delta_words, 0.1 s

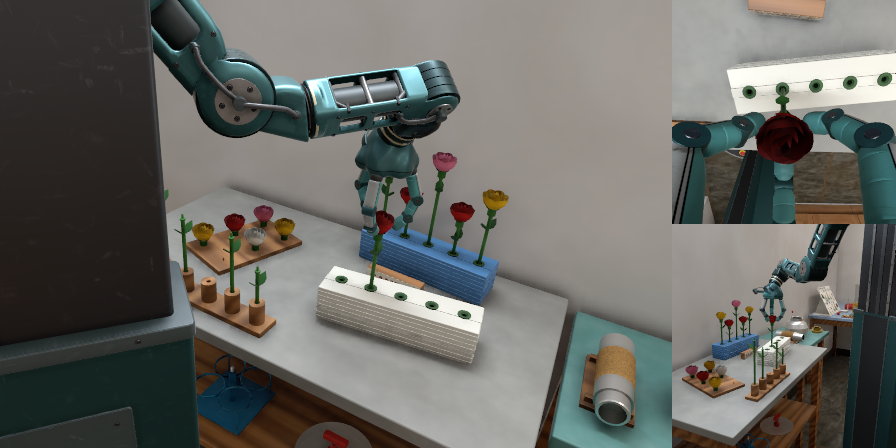R 104 375 748, 1 100 1, 55 0 -83, 37, tips 0 -27 152, 24 14 152, -22 12 151. Base. Camera 583, 4 46 89, 100 -8 0

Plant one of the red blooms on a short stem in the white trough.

R down 16 tipaway 0 close 15t500510496i486492494m511493495
